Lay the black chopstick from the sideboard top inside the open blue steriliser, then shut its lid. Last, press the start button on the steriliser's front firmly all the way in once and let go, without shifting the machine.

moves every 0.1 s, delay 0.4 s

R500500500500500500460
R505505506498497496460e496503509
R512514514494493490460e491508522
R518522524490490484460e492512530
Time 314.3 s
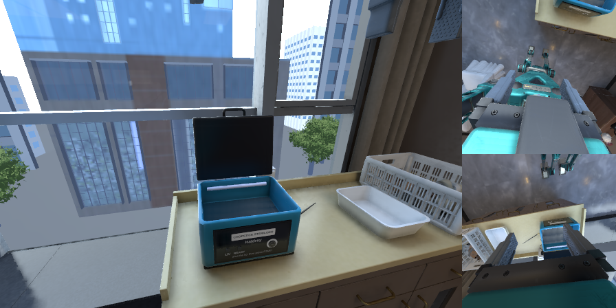C520 R556486314500600500402500478094e530466254 L481486284500600500598500522094e433466241

R523526531489488480466e494514532
R526528534489487479500e494515532
R527528535490486479500e493517531
R527528537492486479500e492519529
R526528538493487479500e492520527
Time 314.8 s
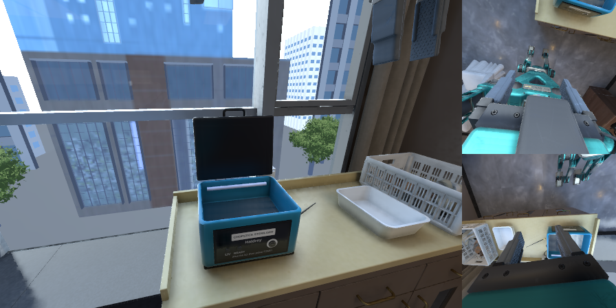C520 R562493321518598491407514466060e528469262 L481486284500600500598500522094e433466241

R525528538495487480500
R525528539496487482500
R524527539497487482500
R523528541498486482500
R521528541499485483500e496524521
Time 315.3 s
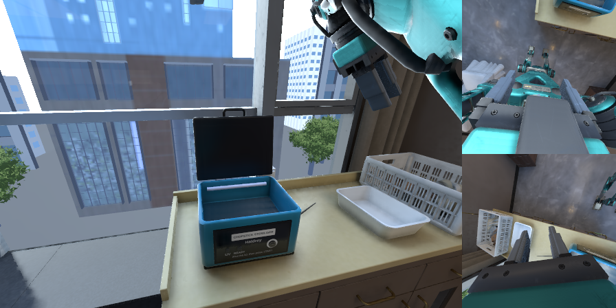C520 R576508341557581485430539441040e525479279 L481486284500600500598500522094e433466241

R520529541499485484500e499523519
R519530541500484485500
R518531541501483486500
R516532541502482487500
R513533541503481487500
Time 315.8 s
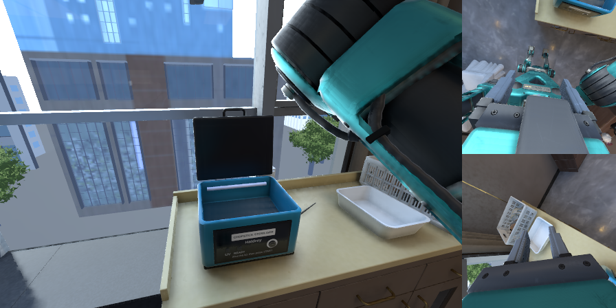C520 R589523363582557499463553424040e522492292 L481486284500600500598500522094e433466241

R511534541503479488500
R508535541503477489500
R505536539504475489500
R501538537503474490500
R496538534502473492500
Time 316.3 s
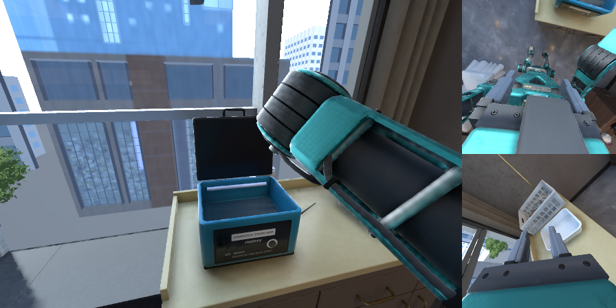C520 R597541385590534529503559419040e521508302 L481486284500600500598500522094e433466241

R494537530501472494500
R490537525500471495500
R486537521499471496500
R482537518496471496500
R480535514494472496500
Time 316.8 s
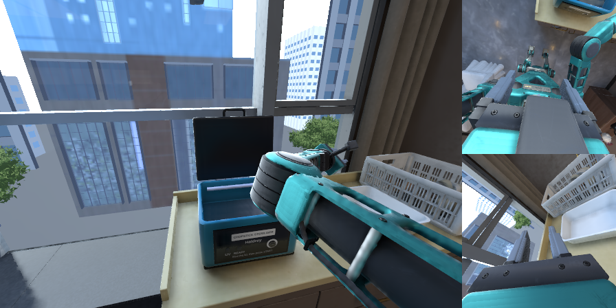C520 R598562405571518568550557434040e519534308 L481486284500600500598500522094e433466241

R479535510492473496500
R479535506490474495500
R479536503486478494500
R480538500480483494500
R482537498476488493500
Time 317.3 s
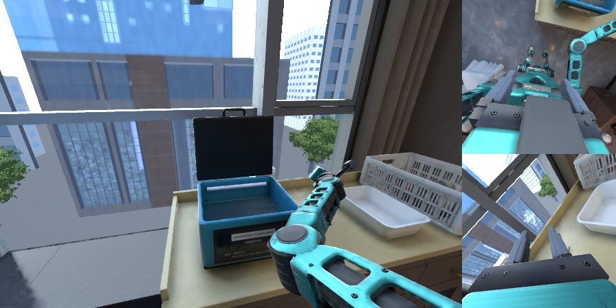C520 R590583415529521594581547465040e528567305 L481486284500600500598500522094e433466241

R486536496475490492500
R489535495475491493500
R494532495477493493500
R497522495483495495500
R499509497
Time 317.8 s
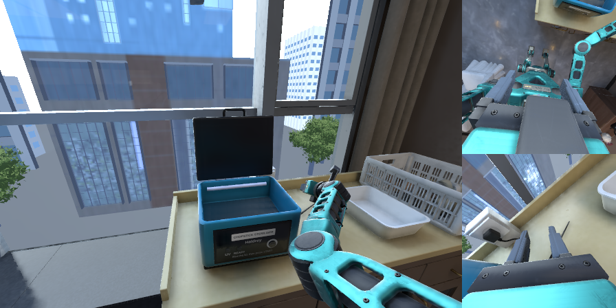C520 R579603416502552586594528481040e538571306 L481486284500600500598500522094e433466241

hold
R499500500500500500500
hold
hold
R498507501
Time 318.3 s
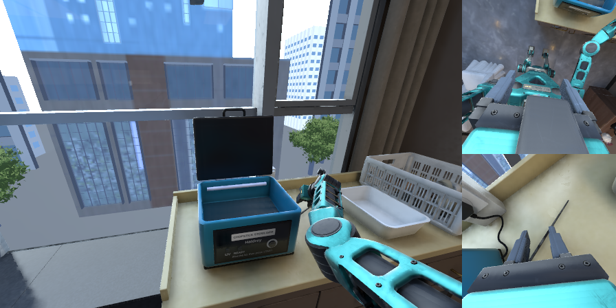C520 R577615413500574567598514484040e547567310 L481486284500600500598500522094e433466241

R495518502
R494526502
R495526501
R497521501
R499516501
R499510500
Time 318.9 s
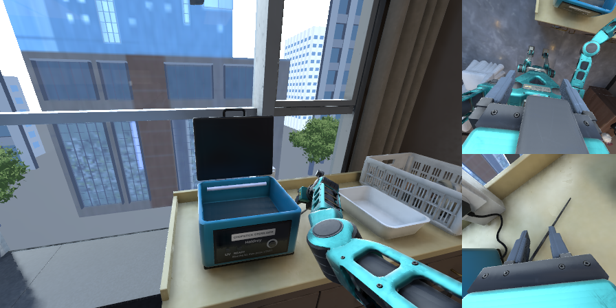C520 R576619414500574567598514485040e548568310 L481486284500600500598500522094e433466241

hold
hold
hold
R500506500499500501461
hold
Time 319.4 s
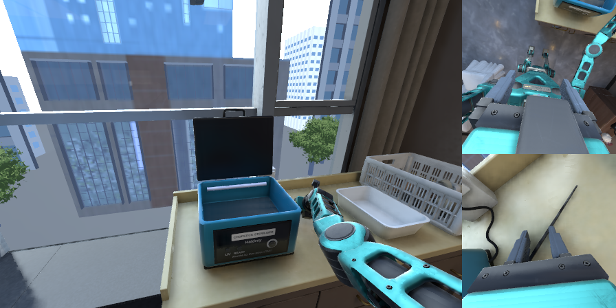C519 R574628415501574568598514484039e554569310 L481486284500600500598500522094e433466241

hold
hold
hold
hold
hold
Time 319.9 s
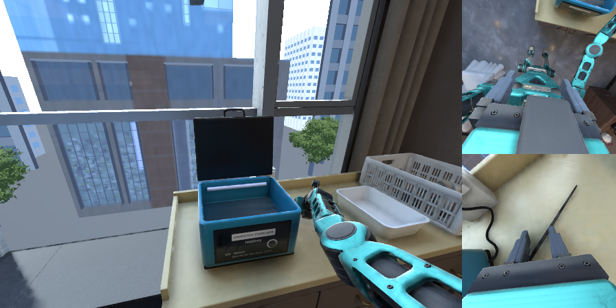C519 R575628415501574567598513484036e554569310 L481486284500600500598500522094e433466241

R497503499500499501500
hold
hold
hold
R498502499
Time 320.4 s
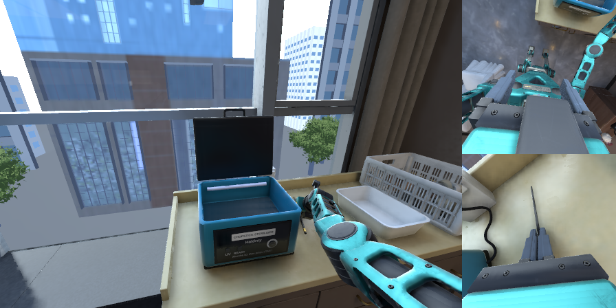C519 R575628415501574567598514484006e554569310 L481486284500600500598500522094e433466241

R498493493499499500500
R498482486499497500500
R499468479500496499500
R499459474500495499500
R496456472500493499500
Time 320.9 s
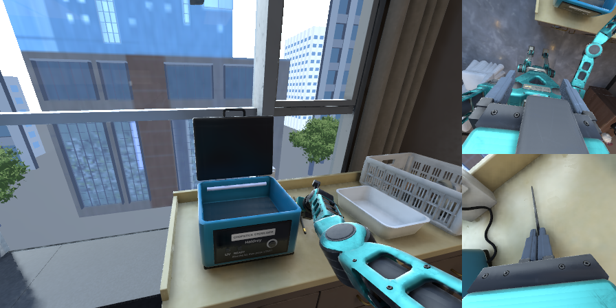C520 R575628414500574567598514484006e554569309 L481486284500600500598500522094e433466241

R494454472499491499500
R491453472499490499500e480495496
R488453473500488498500
R483453474500485497500
R479453475500482497500
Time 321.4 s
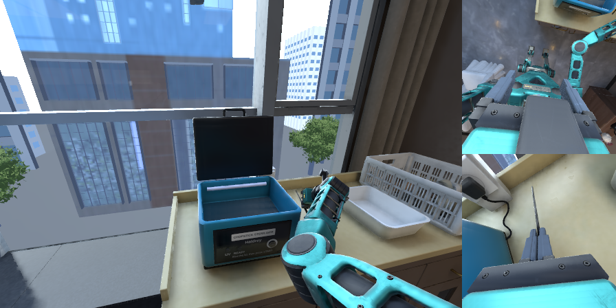C520 R573609401495574567599512494006e535572305 L481486284500600500598500522094e433466241

R471457478500479497500
R464461481501475497500
R459468486502472496500
R455475492502471496500
R452484497502471496500
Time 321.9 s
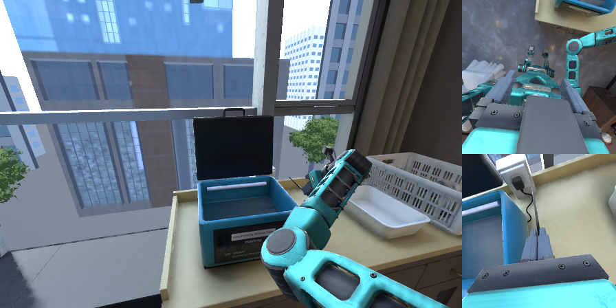C520 R565584387481575564598507521006e525567304 L481486284500600500598500522094e433466241

R452491501503471497500
R451499504504471497500
R452504507504471497500
R452508509504471498500
R455511509505473499500
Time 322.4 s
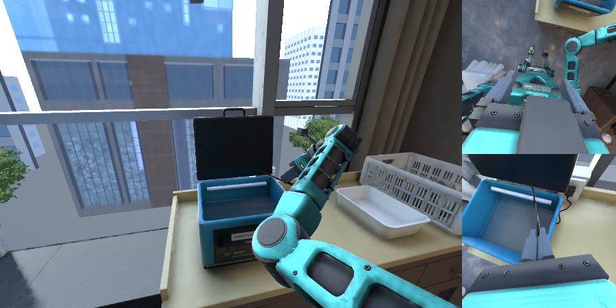C520 R541571382457575550574499567006e521561304 L481486284500600500598500522094e433466241

R461514507504478499500
R469513504503483500500
R483508502502491500500
hold
hold
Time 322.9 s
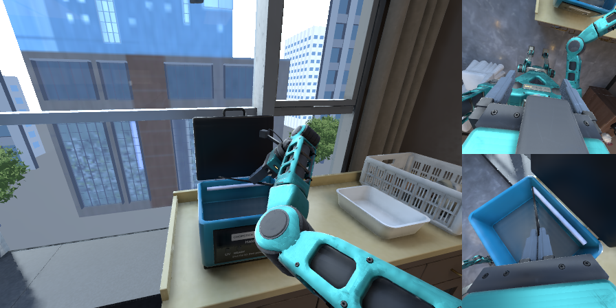C520 R515575386439575527530490595006e523558306 L481486284500600500598500522094e433466241

R500500500500500500500
hold
R500502501
R501511501
R501523500
R502532501
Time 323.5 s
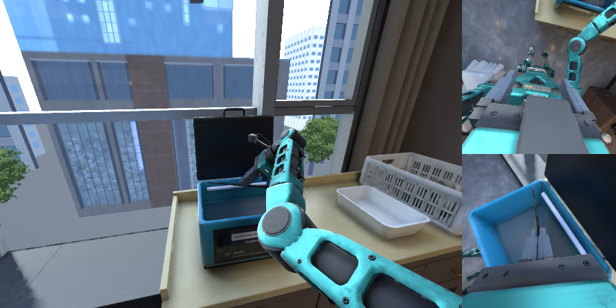C520 R509578386437574521518488598006e524557307 L481486284500600500598500522094e433466241

R502536501
R502535501
R501532500
R501528500
R500523500
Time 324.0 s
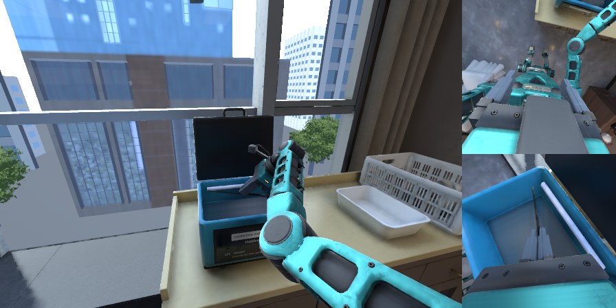C520 R510589387437574521518488598006e525561306 L481486284500600500598500522094e433466241

R500517500
R500513500
R500507500
R500502500
hold
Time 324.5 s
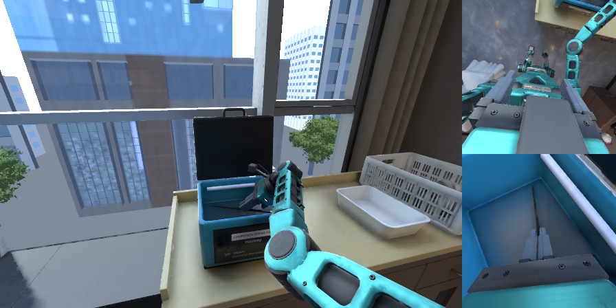C520 R510604387437574521518488598006e527568304 L481486284500600500598500522094e433466241

hold
R500501500500500500517
hold
hold
hold
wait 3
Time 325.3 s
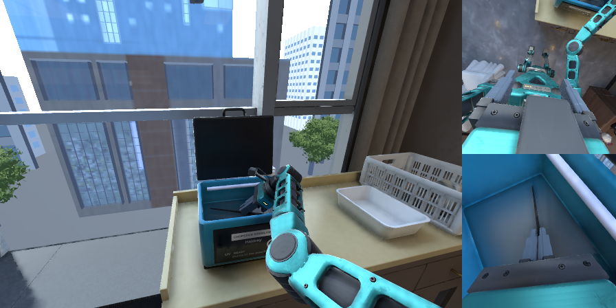C520 R510607387437574521518488598008e528569304 L481486284500600500598500522094e433466241

hold
R499489499
R499475500500500500500
R499460504504499497500
R499454505507498494500
R499450508509498492500
R499450511511498491500
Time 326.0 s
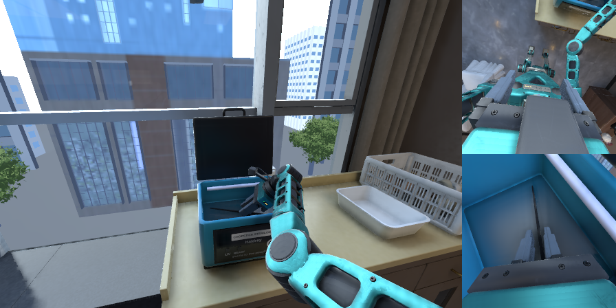C520 R510605387436574521518488598023e527569304 L481486284500600500598500522094e433466241

R498449513514497490500
R498449515516498490500
R498449518517498489500
R497449519518499489500
R497449521521500489500e501488503
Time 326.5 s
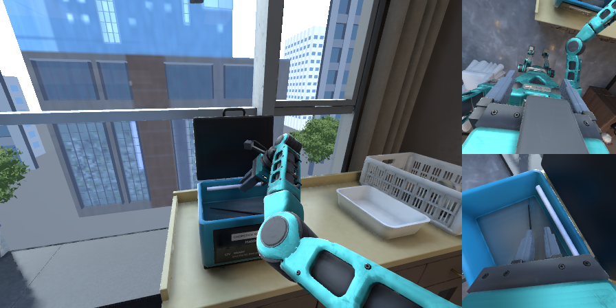C520 R510580391444578530513473595023e523560306 L481486284500600500598500522094e433466241

R496449522522500490500e503489503
R496449524523501491500e502489502
R495448526525503492500e504491503
R494451527527504493500e504496503
R494454528527504495500
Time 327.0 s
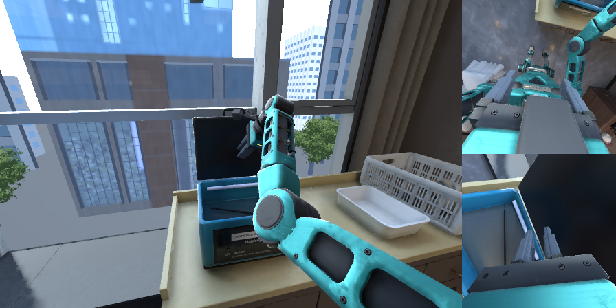C520 R508552400459573555502441580023e522550308 L481486284500600500598500522094e433466241

R494464527523504498500
R495473524519503499500
R497487514511502500500
hold
hold
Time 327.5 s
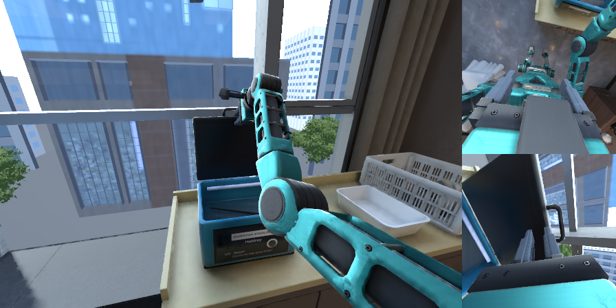C520 R505524415472545585494411545023e524545310 L481486284500600500598500522094e433466241

hold
hold
hold
R500500501
R500501501
